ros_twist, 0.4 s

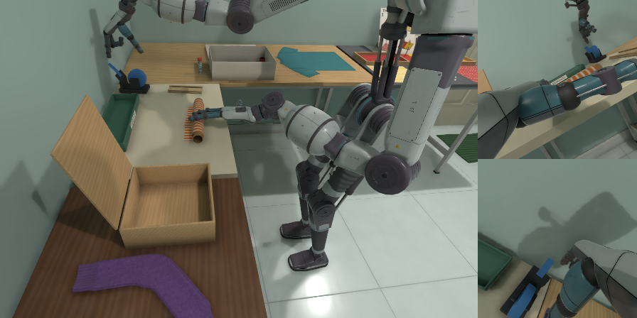R 895 -451 944, -18 0 -98, 98 -3 -18, 85, tips 21 -14 152, 22 129 153, 9 55 93. L 494 -76 758, 47 -8 -88, -88 -1 -47, 119, tips 155 -9 50, 37 -177 119, 6 -190 125. Base. Camera 555 831 1384, -13 -76 -64, -99 12 6

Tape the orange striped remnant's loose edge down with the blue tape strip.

right_twist: {linear: {x: 0.012, y: 0.003, z: -0.035}, angular: {x: 0.00, y: 0.00, z: 0.00}}
right_gripper: {position: 0.085}
right_thumb: {thumb_x: 0.000, thumb_y: 0.000, thumb_z: 0.000}
right_index: {index_x: 0.000, index_y: 0.000, index_z: 0.000}
right_middle: {middle_x: 0.000, middle_y: 0.000, middle_z: 0.000}
left_twist: {linear: {x: -0.004, y: 0.001, z: -0.030}, angular: {x: 0.00, y: 0.00, z: 0.00}}
left_gripper: {position: 0.119}
left_thumb: {thumb_x: 0.000, thumb_y: 0.000, thumb_z: 0.000}
left_index: {index_x: 0.000, index_y: 0.000, index_z: 0.000}
left_middle: {middle_x: 0.000, middle_y: 0.000, middle_z: 0.000}
cmd_vel: {linear: {x: 0.000, y: 0.000}, angular: {z: 0.000}}
